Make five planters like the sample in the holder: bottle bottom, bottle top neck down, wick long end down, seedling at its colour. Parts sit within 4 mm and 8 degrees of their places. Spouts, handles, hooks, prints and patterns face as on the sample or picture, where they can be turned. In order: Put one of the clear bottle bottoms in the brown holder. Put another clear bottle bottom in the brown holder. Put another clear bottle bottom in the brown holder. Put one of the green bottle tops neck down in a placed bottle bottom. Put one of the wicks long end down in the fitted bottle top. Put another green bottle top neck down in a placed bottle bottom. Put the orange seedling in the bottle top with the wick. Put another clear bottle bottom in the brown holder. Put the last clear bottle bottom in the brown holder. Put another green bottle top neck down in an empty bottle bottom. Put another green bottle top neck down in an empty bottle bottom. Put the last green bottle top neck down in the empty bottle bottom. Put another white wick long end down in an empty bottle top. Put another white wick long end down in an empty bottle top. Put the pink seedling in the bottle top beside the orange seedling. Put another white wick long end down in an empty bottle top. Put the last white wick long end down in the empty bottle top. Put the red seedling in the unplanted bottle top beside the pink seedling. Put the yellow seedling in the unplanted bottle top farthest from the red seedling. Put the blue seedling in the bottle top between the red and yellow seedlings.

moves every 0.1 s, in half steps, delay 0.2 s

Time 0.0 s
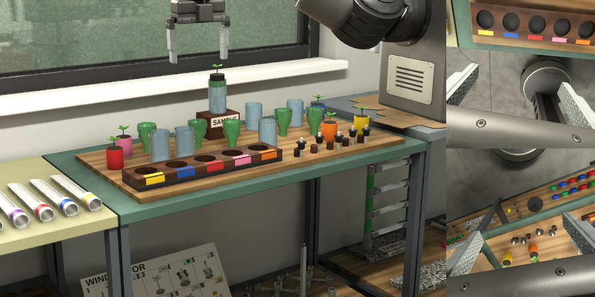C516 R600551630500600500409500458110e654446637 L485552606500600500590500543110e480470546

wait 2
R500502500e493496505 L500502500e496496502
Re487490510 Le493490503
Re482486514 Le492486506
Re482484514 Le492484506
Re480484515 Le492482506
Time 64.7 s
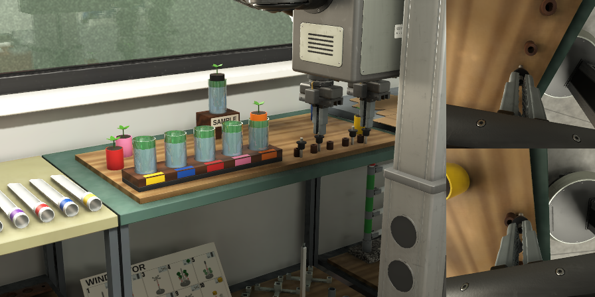C516 R596610679500600500562500421007e639510710 L562610663500600500565500424007e514512638

R500500500500500500497
hold
L502500499500502500507
hold
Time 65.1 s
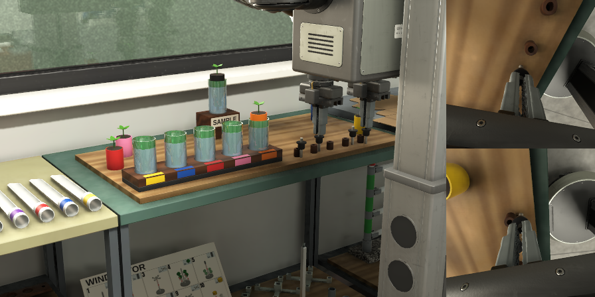C516 R596610679500600500562500421006e639510710 L562610662500600500566500425006e514512638

hold
hold
hold
hold
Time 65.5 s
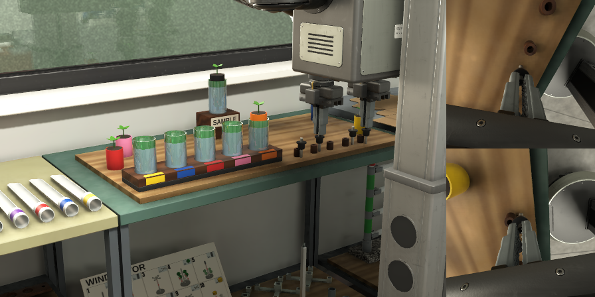C516 R596610679500600500562500421006e639510710 L562610662500600500565500424006e514512638

L498486501
R500496500 L498470501
R500486500 L498446496
R499470498 L496432491
R497446497 L482430467
R489428494e490436498 L466440440
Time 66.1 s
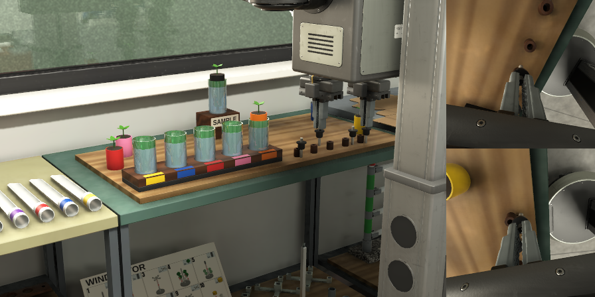C516 R596609680500600500562500421006e639510710 L562604662500600500565500424006e513508638

R462422481e456430499 L449452422e424458484
R435430469e420436497 L439462413e429442480
R414438460e395444492 L433468413e429442476
R409452454e387454485 L426478412e425464471
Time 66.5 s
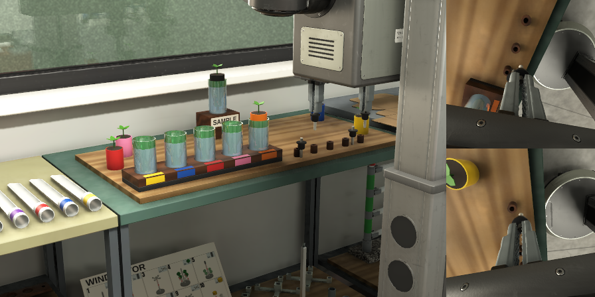C516 R593596678500600500562501421006e636499710 L556592652500600500565501424006e502500636

R404456454e388458476 L423478420e416476466
R403458454e394460471 L418480424e413478459
R402458453e400462464 L411482429e410480451
R401458451e404464458 L407484435e407482444
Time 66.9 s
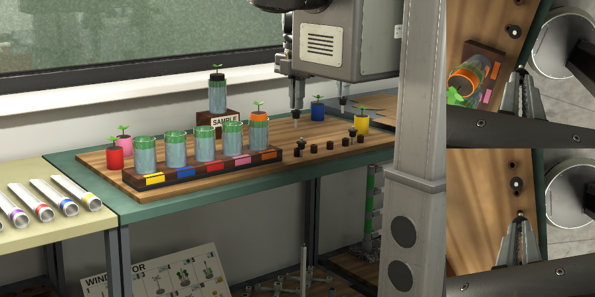C516 R575585669500600501562500421006e614488707 L541586635500600500565500424006e487490630

R404458452e414466456 L404484443e407484435
R402458453498498501500e419468452 L398484450e401484420
R403458454 L396486459e401488409
R402458453 L395486466e403486398
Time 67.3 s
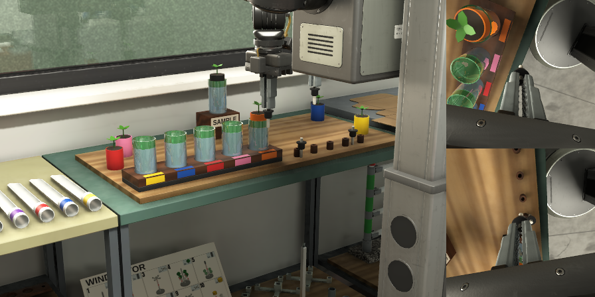C516 R555576660500600501562500421006e593481698 L522582622500600500565500424006e468487618

R404458452 L392486472
R402460453 L389484480
R400466453 L388484487
R400480453 L391488494
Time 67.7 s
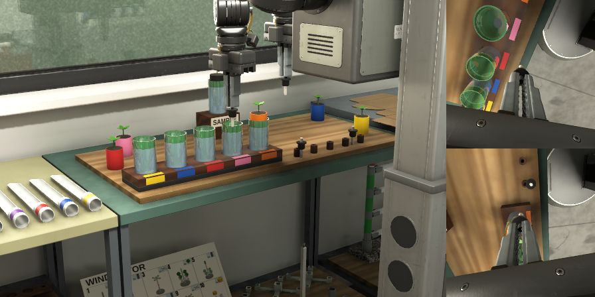C516 R535568650500600500562500422006e578475687 L501580615500600500565500424006e449484598

R407510455 L402502500
R415540458e430532432 L415518504
R436572471e441550447 L443540504
R455590482 L467552505
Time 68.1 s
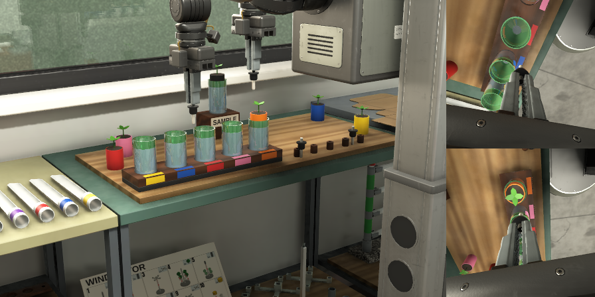C516 R515564641501600500562499422006e563475673 L479577613500600500565500424006e437485576

R476590490 L488546503
R490578498 L496530502
R498554501 L503512501e499504503
R502534499 Le502498504
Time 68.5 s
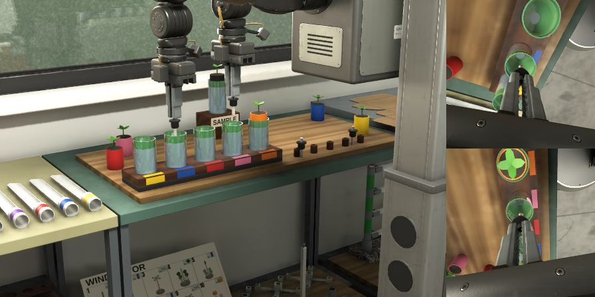C516 R504580636501600500562499422006e553486664 L470587614500600500565500424006e434492573

R502514499
hold
L500500500
hold
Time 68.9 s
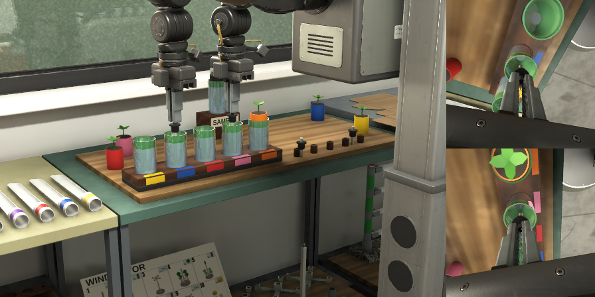C516 R504588635500600500563500422006e552492664 L470588614500600500565500424006e434493573

hold
R500510500 L502510499
R501524502 L501524497
R501538502 L499538498
R499546503 L498548501
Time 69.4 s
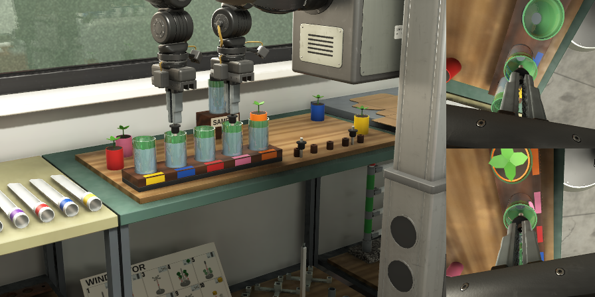C516 R504589636500600500562500422006e552493664 L470590614500600500565500424006e434494573

R500552500 L501552502
R500548500 L503548501
R501536497e494520492 L502534499
R502526499e496516495 L500524500e500512500
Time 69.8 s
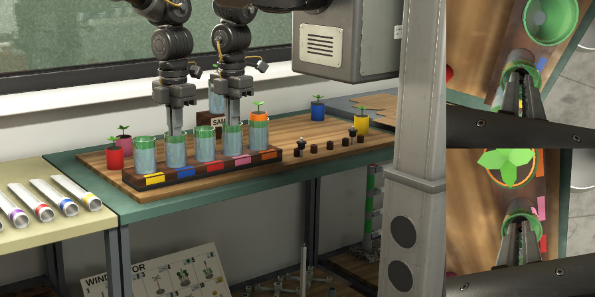C516 R504599636500600500562500422006e550500664 L470599614500600499565500424006e434500575

R500512500e500512500 L500514500e499504503
R500506500500500500504e500514504 L500506500500500500510
L502502499500500500504
hold
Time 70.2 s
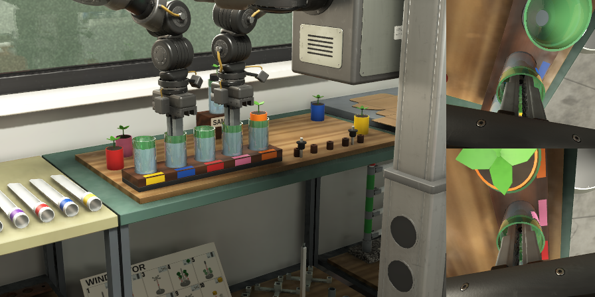C516 R503603636500600500562500422006e550504663 L470604614500600500565500424006e434504576

hold
R500498500
hold
R500498500500502500497 L501498502500500500497
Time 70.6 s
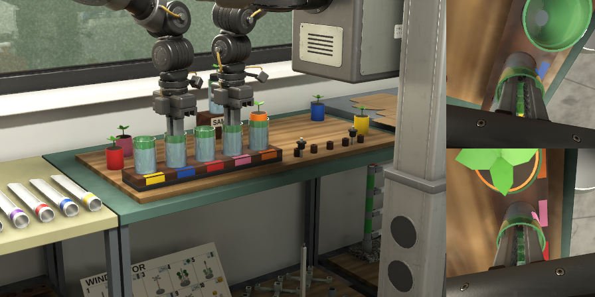C516 R504604636500600500563500422010e550505663 L470604613500600500565500424010e434504576

R500500500
L500500500
hold
hold
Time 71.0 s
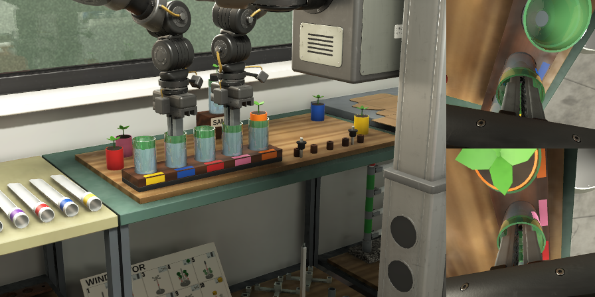C516 R504604636500600500562500421004e550505663 L470604614500600500565500424005e434504576

hold
R500484500 L500486500
R502466499 L500470500
R503436501 L501448502
R508414503 L497438503
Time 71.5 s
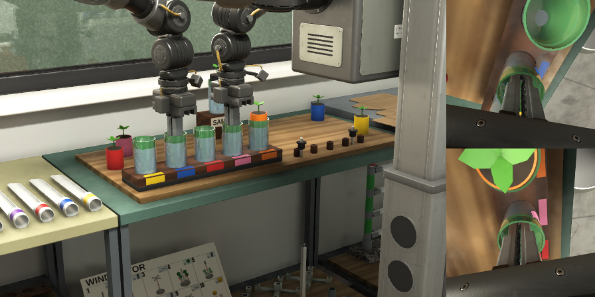C516 R503602636500600500562500421004e550504663 L470602614500600500565500424005e434504576

R520400511 L483442522
R541404520e537426536 L465462541
R567428535e555438557 L447482564
R587458546500498500518e567458571 L436496579500500500540
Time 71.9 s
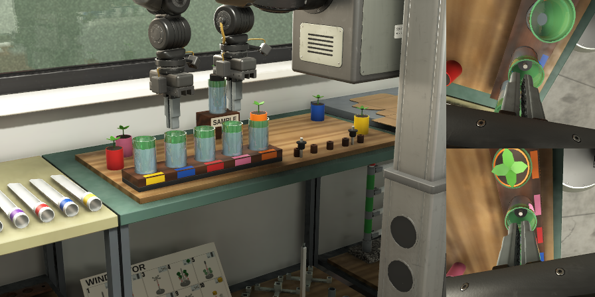C516 R506585637500600500562500421004e553493666 L468591616500600500565500424005e434496574

R600488551e574482577 L432506585500500500540
R605508553e576498577 L428514587500500500540
R604524551e576512572 L427516585501500502540
R602534550e576520568 L429518584501500502534
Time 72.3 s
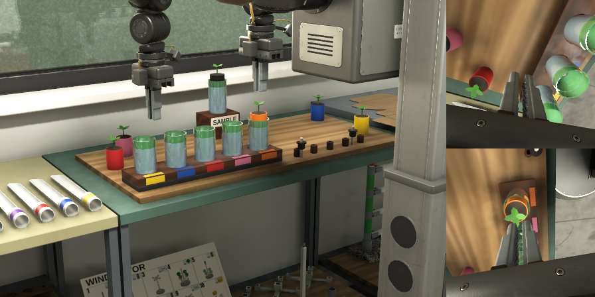C516 R524577646499600500563501422014e566484679 L455591632501600499565499424014e436495579

R602540550e575526559 L430522582
R600542551e578528556 L433524578
R599544549e580532551 L446526566
R598546547e586534548 L456526551
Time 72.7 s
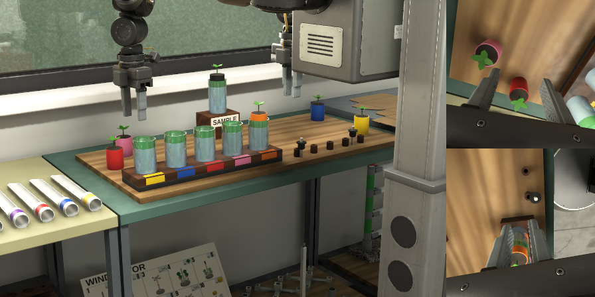C516 R545584656499600500563501422022e581487693 L440594649501600499565499424056e442498592

R598546547 L472524531
R596544546 L485518517
R596544546 L496512506
R593544545
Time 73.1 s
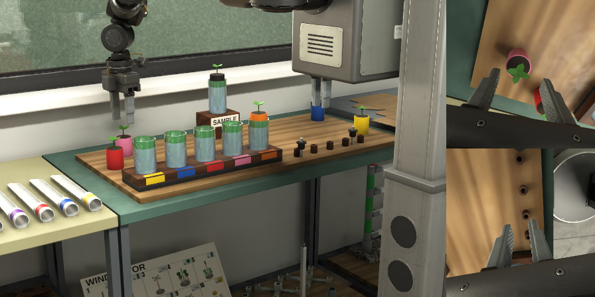C516 R565593666500600500563500422022e599494704 L433599658501600499565499424056e450504604

R579540538
R563536532e572526511
R542528521e550518505
R523518512e525510502
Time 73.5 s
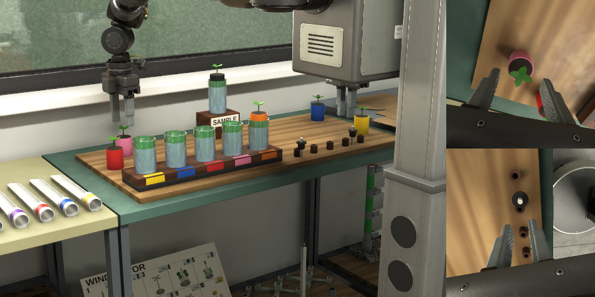C516 R582602675500600500563500422022e620502709 L433600659500600500565500424056e451506605

R510510504
hold
hold
hold
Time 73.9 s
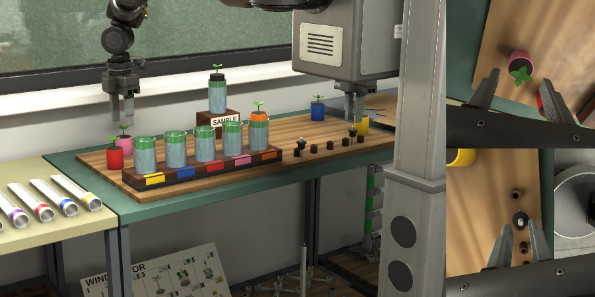C516 R587605677500600500563500422022e628505710 L432600659500600500565500424056e451506605

R498506501 L500510500
R498514501 L499524498
R497520499 L499540498
R498520501 L500546500
R500514500 L500542500
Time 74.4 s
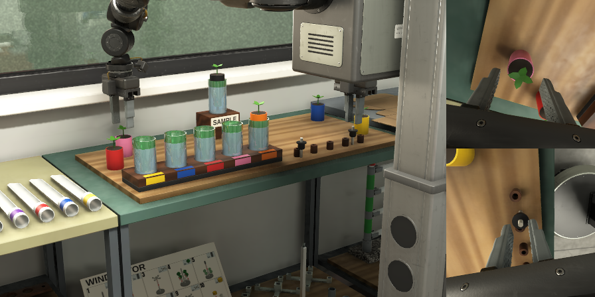C516 R587607677500600500563500422022e627506710 L432603658500600500565500424056e451507605

L499532498
L500518500
R499500498 L500508500
hold
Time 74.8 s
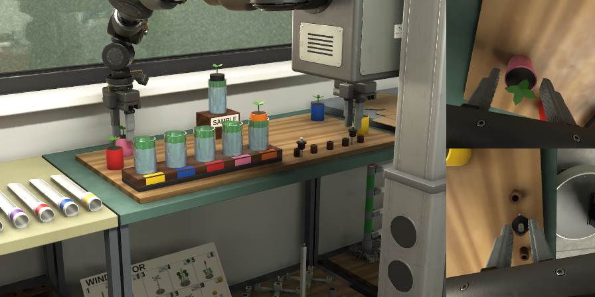C516 R587610677500600500563500422022e627508710 L432611658500600500565500424056e453513607

hold
R500500500500502500484 L500500500502500499484
hold
R500500500500500500500
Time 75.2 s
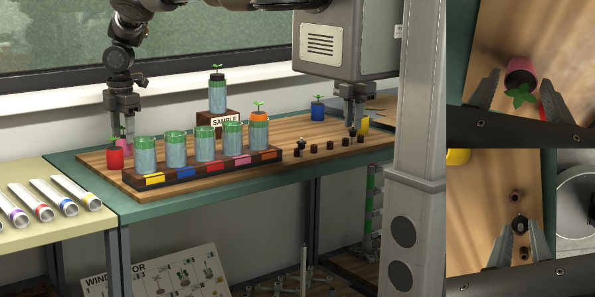C516 R587610677500600500563500422022e627509710 L432612658500600500565500424056e453514607

hold
hold
hold
L500486500
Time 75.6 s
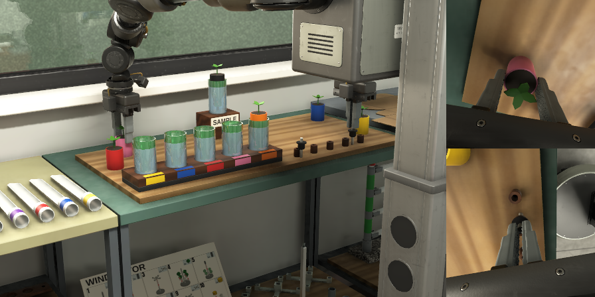C516 R587610677500600500562500422007e627509710 L432612658500600501565500424042e453514606

L502468499498500501500
L504442498
L514424496e485438485
L538418488e474426470
L569428477
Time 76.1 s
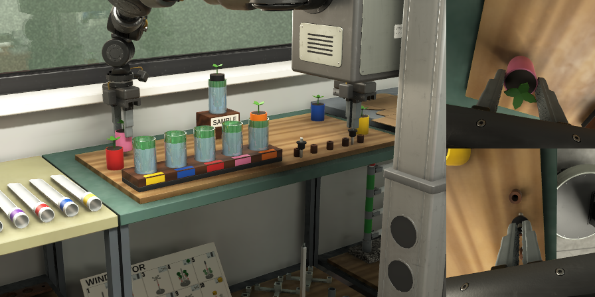C516 R586610677500600500562500422007e627509710 L433607658500600500565500424042e452510606

L590440471
L600450469
L606460468
L610464467
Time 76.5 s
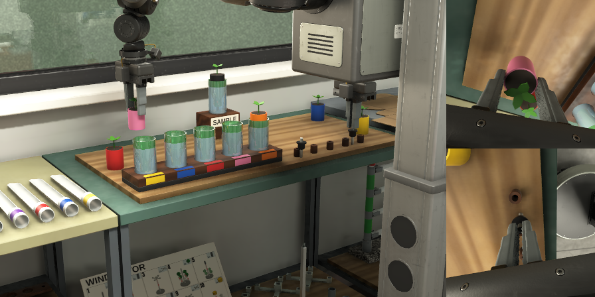C516 R586610677500600500562500422007e627509710 L444591655500600500565500424042e446497598

L609470465
L612472466e513468510
L612474466e524456520
L612476466e526464526
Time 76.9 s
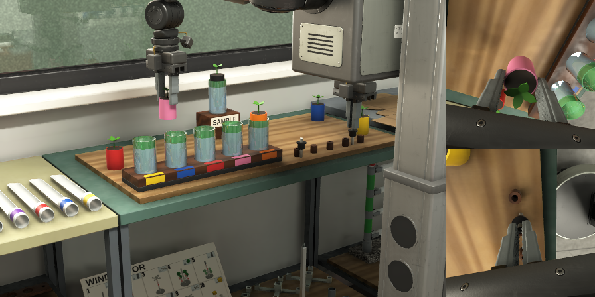C516 R587610677500600500562500422007e627509710 L466584648499600500565501424042e445492595

L612482466e528480531
L608488467499498498500e531490537
L592502472e535502542
L573514478e529510538
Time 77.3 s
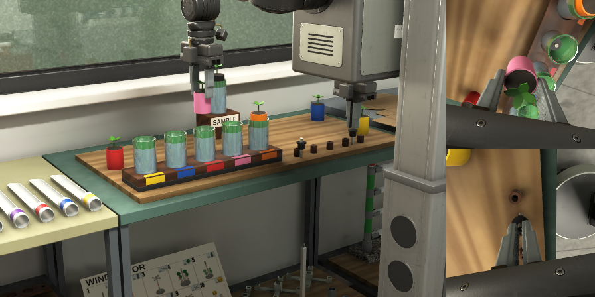C516 R587610677500600500562500422007e627509710 L488579641499600500565501424042e450485600

L547522487
L521520493
L506514498
hold
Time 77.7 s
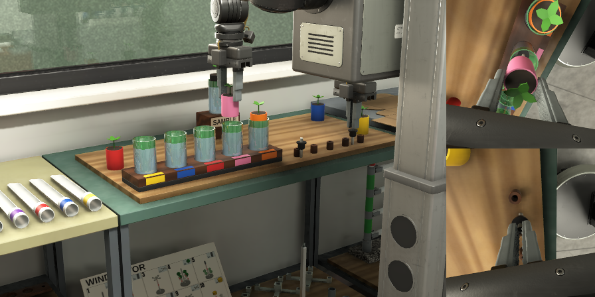C516 R587610677500600500562500422007e627509710 L503581636500600500566500425042e456486608

hold
hold
L500510500
L497522499
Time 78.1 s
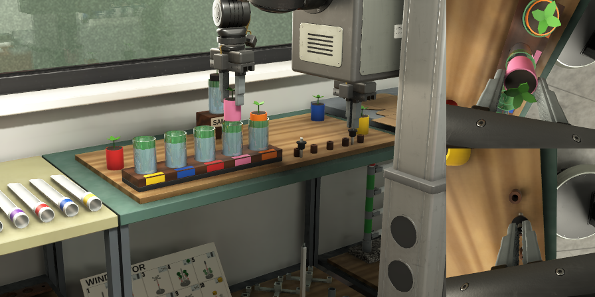C516 R586610677500600500562500422007e627509710 L504583636500600500566500425042e456488608

L497536499
L499544498
L501542497
L500532500
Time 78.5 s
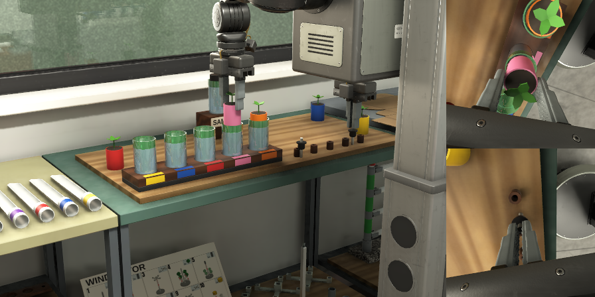C516 R587610677500600500562500422007e627509710 L504587636500600500566500425042e456491609

L501518502
L500510500500500500510
hold
hold
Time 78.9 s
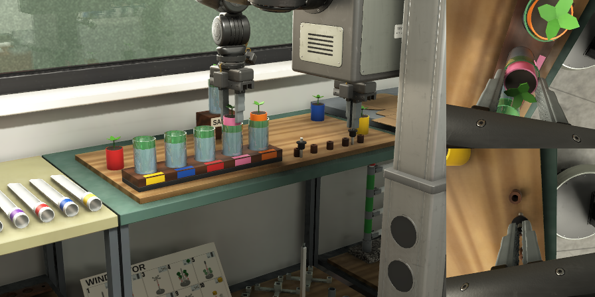C516 R587610677500600500562500422007e627509710 L504594636500600500566500425042e456497610

hold
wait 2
L502486499
L502468499
L502440499
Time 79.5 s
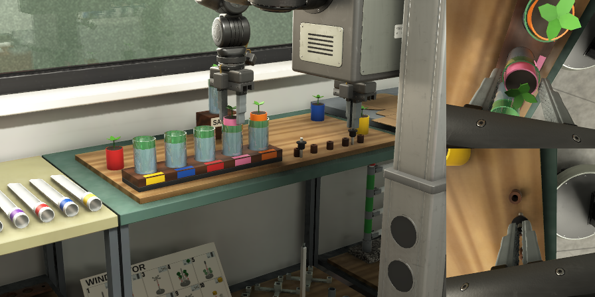C516 R587610677500600500562500422007e627509710 L503594636500600500566500425052e456498610

L505422502e504434490
L525424509e521432504
L555440516500502500500
L584468525
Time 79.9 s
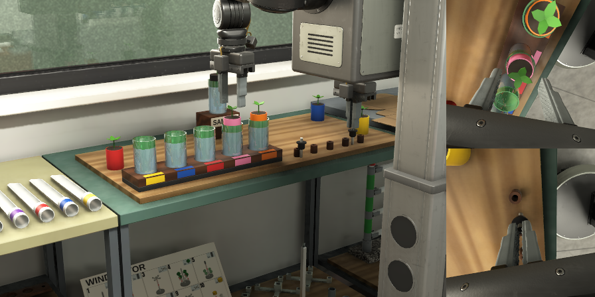C516 R586610677500600500562500422007e627509710 L504581636500600500566500425052e456489608

L605490532500500500470
L612510533500500500500
L607524533
L601542529
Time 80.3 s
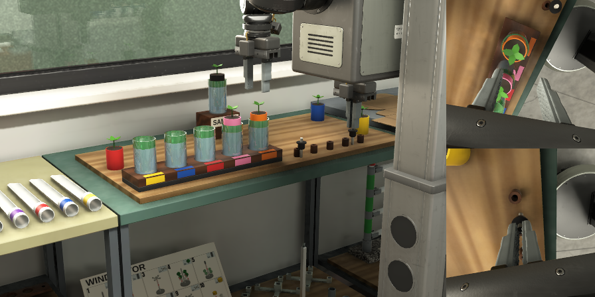C516 R587610677500600500562500422007e627509710 L522576641500600500566500425041e468483617

L592560526e587546552
L572578522
L553590517
L533588510
